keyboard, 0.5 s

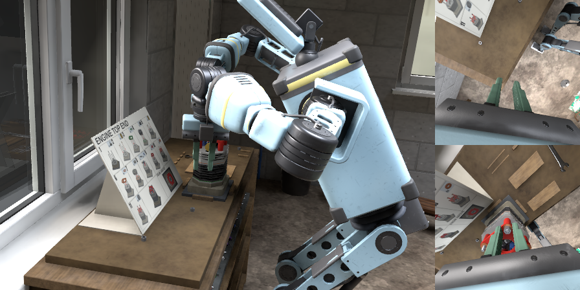R -14 432 1602, 0 100 0, 64 0 77, 22. L -8 393 1104, -1 100 4, 100 1 7, 24. Base. Camera 665, 2 29 96, 100 -7 0

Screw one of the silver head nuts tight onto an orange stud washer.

R> f1 k1 q60 l1
